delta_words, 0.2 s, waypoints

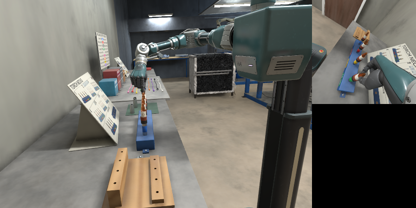R -79 217 964, 1 100 1, -18 1 -98, 0, tips 17 36 124, 17 58 126, 6 45 63, -10 43 55, -22 42 51. Base. Camera 1180, -2 29 96, 100 5 0

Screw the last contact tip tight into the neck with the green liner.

R right 1 away 2 cw 25 tipleft 1 close 1t503512496i502484493m500500500r500499500l501499500 B500500500
